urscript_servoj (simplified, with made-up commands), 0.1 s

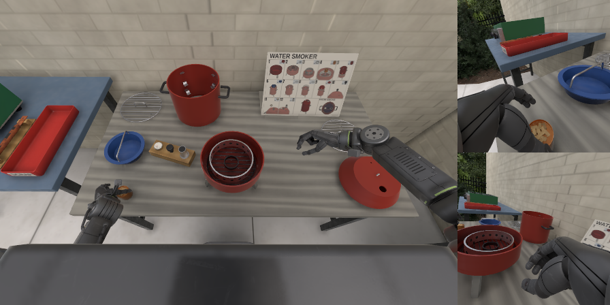R joints 18 59 -34 86 121 -51 -43, 464 -263 199, -17 55 -82, 80 56 21, 14, tips 13 26 105, 20 52 105, 5 53 105, -8 34 56, -18 33 50. L joints -29 28 5 106 -18 -51 115, 361 429 75, 52 -9 -85, -18 -98 0, 77, tips 13 6 104, 20 -82 105, 5 -85 105, -8 -33 56, -18 -33 50. Torso joints 799. Base. Head 0 59. Camera 119 0 754, 51 0 -86, 0 -100 0
right: servoj([0.3077, 1.0273, -0.5996, 1.5051, 2.1052, -0.8815, -0.7548])
right: rq_move(211)
right: set_thumb([0.013, 0.026, 0.105])
right: set_index([0.020, 0.052, 0.105])
right: set_middle([0.005, 0.053, 0.105])
right: set_ring([-0.008, 0.034, 0.056])
right: set_little([-0.018, 0.033, 0.050])
left: servoj([-0.5122, 0.4858, 0.0825, 1.8487, -0.3100, -0.8882, 2.0137])
left: rq_move(11)
left: set_thumb([0.013, 0.006, 0.104])
left: set_index([0.020, -0.082, 0.105])
left: set_middle([0.005, -0.085, 0.105])
left: set_ring([-0.008, -0.033, 0.056])
left: set_little([-0.018, -0.033, 0.050])
set_torso([0.799])
set_base([0.000, 0.000, 0.0000])
set_head([0.0015, 1.0304])

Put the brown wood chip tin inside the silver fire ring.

right: set_thumb([0.013, 0.025, 0.105])
right: set_ring([-0.009, 0.034, 0.055])
left: servoj([-0.4835, 0.4471, 0.0696, 1.7596, -0.3659, -0.8173, 2.0383])
left: rq_move(32)
left: set_thumb([0.013, -0.001, 0.106])
left: set_index([0.020, -0.080, 0.106])
left: set_middle([0.005, -0.083, 0.106])
set_base([0.000, 0.000, -0.0001])
set_head([-0.0013, 1.0311])
